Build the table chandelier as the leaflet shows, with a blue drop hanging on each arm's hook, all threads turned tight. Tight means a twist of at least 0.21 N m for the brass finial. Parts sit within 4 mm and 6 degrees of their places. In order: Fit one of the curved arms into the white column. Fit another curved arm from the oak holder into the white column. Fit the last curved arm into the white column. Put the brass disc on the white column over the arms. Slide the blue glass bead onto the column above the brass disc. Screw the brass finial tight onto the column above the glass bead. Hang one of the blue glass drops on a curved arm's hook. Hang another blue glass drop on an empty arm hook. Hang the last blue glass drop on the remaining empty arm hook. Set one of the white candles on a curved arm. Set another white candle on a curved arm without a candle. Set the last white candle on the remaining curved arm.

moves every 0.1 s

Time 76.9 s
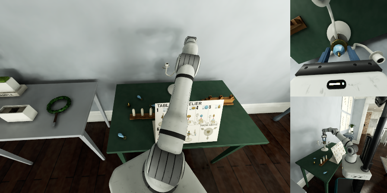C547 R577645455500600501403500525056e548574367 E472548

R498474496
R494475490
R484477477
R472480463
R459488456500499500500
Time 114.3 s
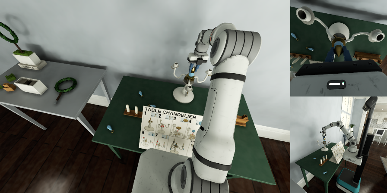C551 R583636415500600501600500502032e563545330 E513552

hold
R500499499499496500500
R500500500499477500500
R500500500500456500500
R500500500500443499500
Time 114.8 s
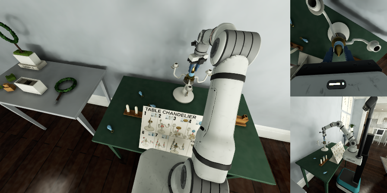C551 R583636415500600500591500541035e563545330 E513552

R500499499500441499500
R500500500500441499500
R500500500500441500500
R500500500500441500500
R500499500500441500500
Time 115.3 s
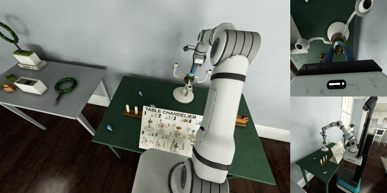C551 R583636415500600500522500598035e563545330 E513552

R500499500500441499500
R500500500500440499500
R500500499500440499500
R500500499500441500500
R500499500500441500500
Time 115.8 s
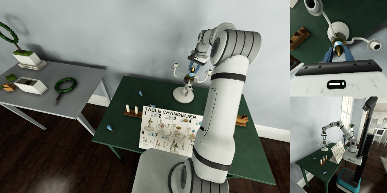C551 R583636415499600500421499561035e563545330 E513552

R500500500500441499500
R500500500500441499500
R500500500500441499500
R500499500500441499500
R500500500500441499500
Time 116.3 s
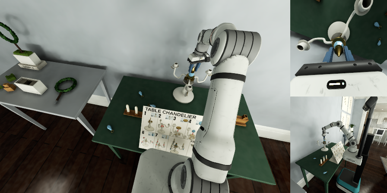C551 R583636415500600500407500464035e563545330 E513552

R500499499500441499500
R500500499500441499500
R500500500500441499500
R500500500500440499500
R500500500500440500500
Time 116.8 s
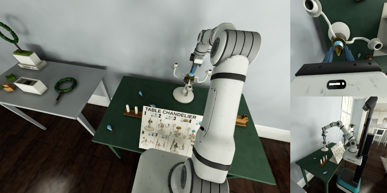C551 R583636415500600500484500401035e563545330 E513552

R500499500500441500500
R500499500500441499500
R500500500500441499500
R500500499500441499500
R500500500500445499489
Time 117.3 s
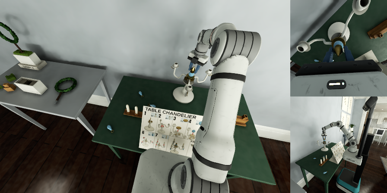C551 R583636415500600500576500435035e563545330 E513552

R500499500500464500500
R499499500500485500500
R500500500
hold
hold
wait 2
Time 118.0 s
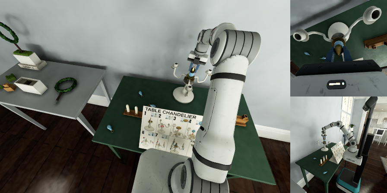C551 R583636415500600500588500453027e563545330 E513552

R501500499500523500500
R501500499500546501500
R501500499500558501500
R501500499500559501500
R501500499500560500500
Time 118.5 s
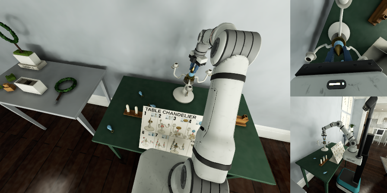C551 R583636415500600500528500404027e563545330 E513552

R501500499500560500500
R501500499500560501500
R501500499500560501500
R501500499500560501500
R501500499499560500500
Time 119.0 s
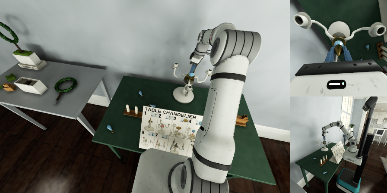C551 R583636415500600501432500427027e563545330 E513552

R501500499500560501500
R501500499500560501500
R501500499500560501500
R500499499499560501500
R500499499500560501500
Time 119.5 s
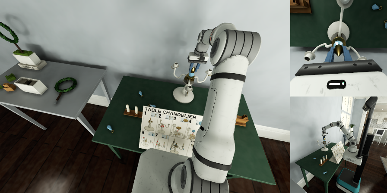C551 R583636415500600500402500522027e563545330 E513552

R500499499500560501500
R500499499500559501500
R500499499500559501500
R500499499500559501500
R500499499500559501500
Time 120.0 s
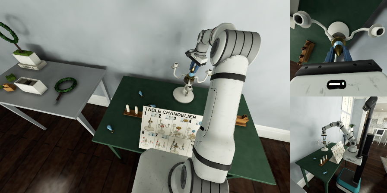C551 R583636415500600500468500595027e563545330 E513552

R500499499500559501500
R500499499500560501500
R500499499500560500500
R500499499500559500500
R500499499500559500500
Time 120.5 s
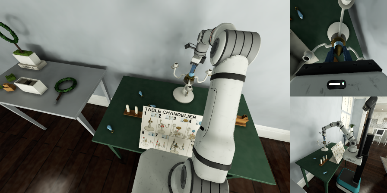C551 R583636415500600500565500576027e563545330 E513552

R500499499500559501500
R500499499500559501500
R500499499500556501500
R500499499500537500500
hold
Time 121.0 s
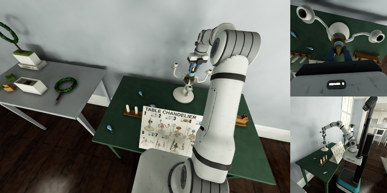C551 R583636415500600500600500504027e563545330 E513552

hold
R500499499500500500500
hold
R500499499500500500508
hold
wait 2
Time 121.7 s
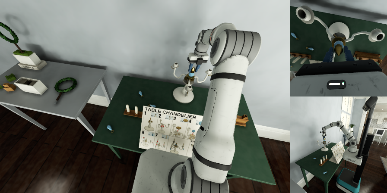C551 R583636415500600500600500502035e563545330 E513552

R500500500500487500500
R500500500500466500500
R500500500500449499500
R500499500500443499500
R500500500500442500500
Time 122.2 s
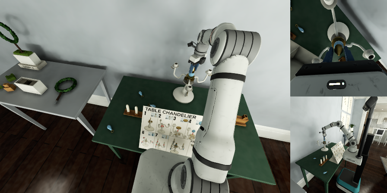C551 R583636415500600500575500566035e563545330 E513552

R500500500500442500500
R500500500500442500500
R500499500500442499500
R500499500500442499500
R500500499500441499500
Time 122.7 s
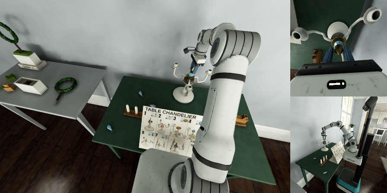C551 R583636415500600500484500599035e563545330 E513552

R500500499500441500500
R500500500500442500500
R500500500500442499500
R500500500500442499500
R500499500500442499500
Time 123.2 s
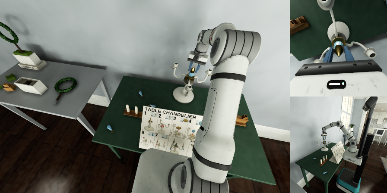C551 R583636415500600500412500548035e563545330 E513552

R500499500500442499500
R500500500500442499500
R500500499500442500500
R500500500500442500500
R500500500500442499500
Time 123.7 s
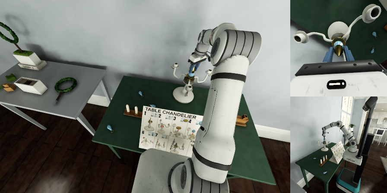C551 R583636415499600500418500442035e563545330 E513552

R500500500500442499500
R500499499500442499500
R500499500500442499500
R500499500500441499500
R499500500500441499500
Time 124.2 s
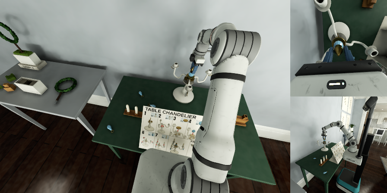C551 R583636415500600500506500400035e563545330 E513552

R500500500500442500500
R500500500500442500500
R500500500500442499500
R500500499500454499489
R500499499500476500500
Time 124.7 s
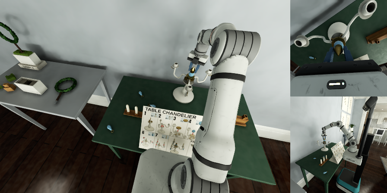C551 R583636415500600500582500443028e563545330 E513552

hold
hold
hold
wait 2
R501499500500522500500
R501499500500544500500
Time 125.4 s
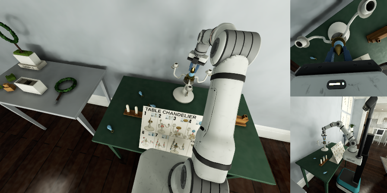C551 R583636415500600500578500437028e563545330 E513552

R501499500500556500500
R501499500500557500500
R501499499501557501500
R501499499501557501500
R501499499500557501500
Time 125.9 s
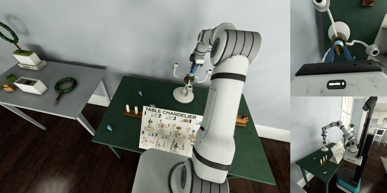C551 R583636415499600501493501400028e563545330 E513552

R501499499500558500500
R501499499500558500500
R501499499500557500500
R501499499500557501500
R501499498500557501500
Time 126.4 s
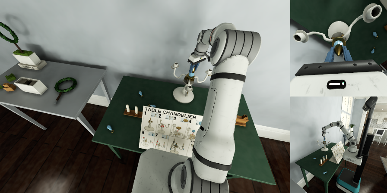C551 R583636416500600501409500459028e563545330 E513552

R501499498500558501500
R501499498499558501500
R500499498499558501500
R500499498500557501500
R500499498500557501500
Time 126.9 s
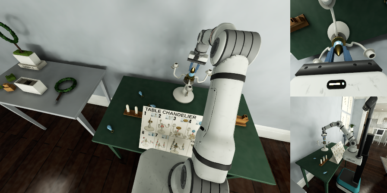C551 R583636415500600501415500553028e562545330 E513552

R500499498500555501500
R500499498500543501500
R500499499500530501500
R500499499500522501500
R500499499500520500500
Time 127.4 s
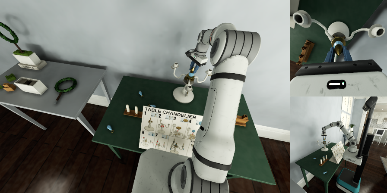C551 R583636415500600500461500592028e563545330 E513552

R500499499500519500500
R500499499500517500500
R500499499500511500500
R500499499500505500500
hold
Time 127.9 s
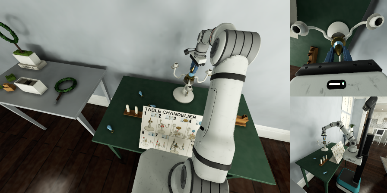C551 R583636415500600500480500598028e563545330 E513552

hold
R500499499500506500490
R500499499500514501500
R500499499500523501500
R500499499500529500500
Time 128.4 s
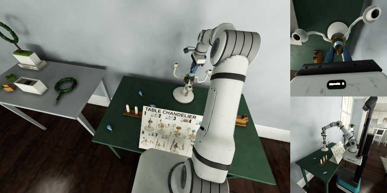C551 R583636415500600500503500600027e563545330 E513552

R500499499500533500500
R500499499500534500500
R500499499500533500500
R500499499500531501500
R500499499500527501500
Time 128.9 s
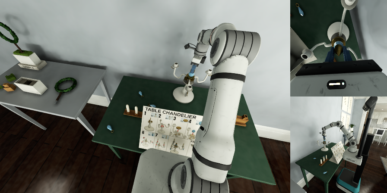C551 R583636415500600500555500583027e563545330 E513552

R500499499500524500500
R500499499500521500500
R499499500500518500500
R500499500500514500500
R500499500500511500500
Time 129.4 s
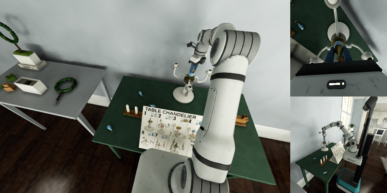C551 R583636415500600500578500563027e563545330 E513552

R500499500501509500500
R500499500501508500500
R500499499500507500500
R500499499500506500500
R500499500500504500500
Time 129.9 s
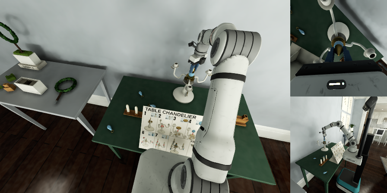C551 R583636415500600500585500553027e563545330 E513552

R500499500500504500500
hold
hold
R500499500500501500513
hold
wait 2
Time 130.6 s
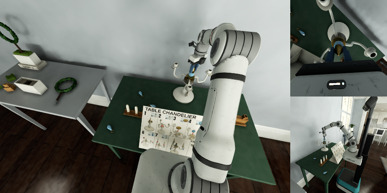C551 R583636415500600500586500551027e563545330 E513552

hold
hold
hold
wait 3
R500491499
R500481499
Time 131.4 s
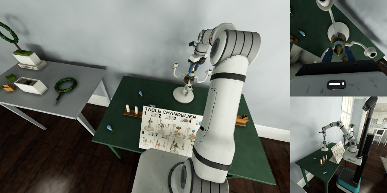C551 R583635415500600500586500550040e563545330 E513552

R500471499
R499469499500499500490
R497466499500496500500
R494465498500491500500
R488462498500483500500
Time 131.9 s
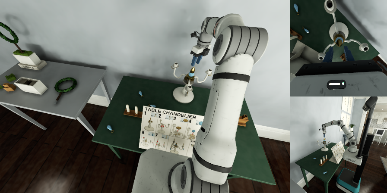C551 R582620415500600500583500555031e561540326 E513552

R483462497500476500500
R479467496500472499500
R478474496500471499500
R475485497500470500500
R474495498499471500500
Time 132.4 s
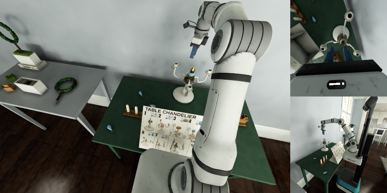C551 R572605414500600501549499587030e556536322 E513552

R472507497499471500500
R471515498500471500500
R469523498500471500500
R468529499500471500500
R466536499500471500500
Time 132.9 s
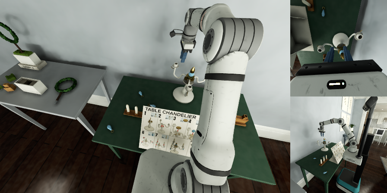C551 R557613413500600500500500600030e550535322 E513552

R465540499500471500500
R464544499500471500500
R463546499500471500500
R462548500500471500500
R462548499500471500500
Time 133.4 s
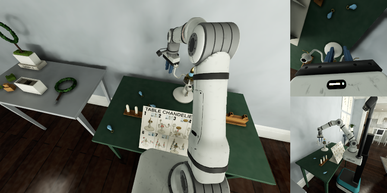C551 R538635412500600500451500587030e542539327 E513552

R462547500500471500500
R462546499500471500500
R463544500500471500500
R464542500500471500500
R466540500501471500500
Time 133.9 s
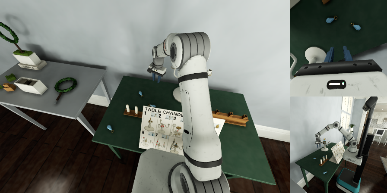C551 R520659412501600499415501552030e532549335 E513552

R468537500501471500500
R469535499500471500500
R471533500500471500500
R473531500500471500500
R475528500500471500500
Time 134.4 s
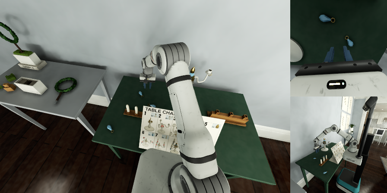C551 R504676412501600500400501503030e523560341 E513552

R478525500500473500500
R481522499500476500500
R485517500501480500500
R488513499500484500500
R492508500500489500500
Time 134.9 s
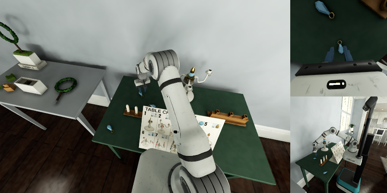C551 R495687412501600500407501464030e517568344 E513552

R496505500500494500500
R498502500500497501500
hold
R500500500500499500500
R500500500
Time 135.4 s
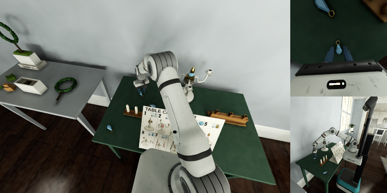C551 R494688412500600500409500458030e517569344 E513552

hold
hold
hold
R501506500
R501514500
R501521500
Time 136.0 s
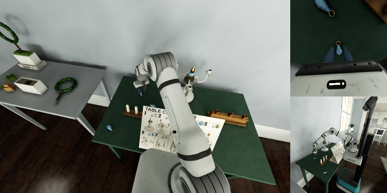C551 R494691412500600500409500458030e516571345 E513552

R501522500500499501500
R501520500
R501517500
R500512500
R500508500
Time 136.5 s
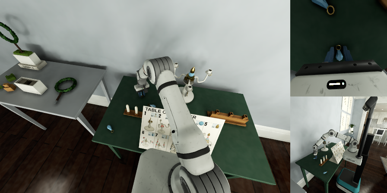C551 R495700412499600500410499457030e516577347 E513552

R500504500
hold
hold
R500499499500500500497
R500500499500500500496
R500500500
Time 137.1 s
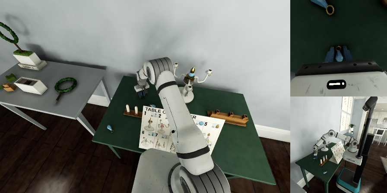C551 R494701412499600500410499457026e516578348 E513552

hold
R500499500500500500497
hold
R500499500500500500497
R500500500
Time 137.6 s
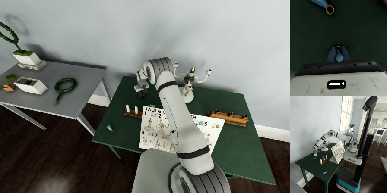C551 R494701412499600500410499457020e516578348 E513552

R500500500500500500497
hold
hold
R500500500500500500496
R500500500500500500509
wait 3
R500500500501500500509
hold
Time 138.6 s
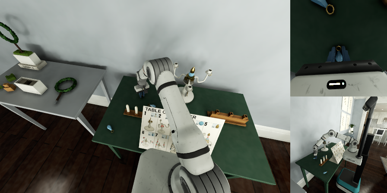C551 R494701412499600501410500457020e516578348 E513552

R500499500500500500509
hold
hold
R500491499
R500481499
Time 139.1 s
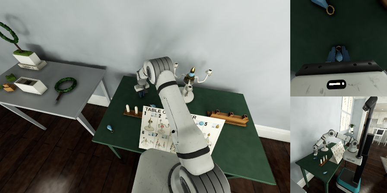C551 R495700412499600500410500457020e516577347 E513552

R500471500500500500509
R500468500500500500509
R502465501500500500509
R505464503
R514460512500500499509
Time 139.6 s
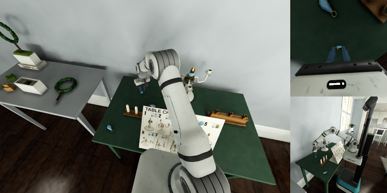C551 R495684412499600501410500457020e518567343 E513552

R525458522
R536460532500497498500
R544466537501494497500
R549472540503489494500
R552475541505485492500
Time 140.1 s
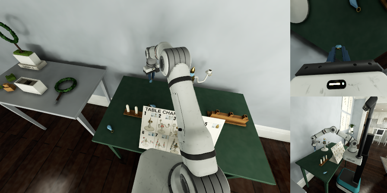C551 R516665430505600503415506447020e528565345 E513552

R553476541507481490500
R553476539508480490500
R551478534507483491500
R548481529506486493500
R541485522505490496500
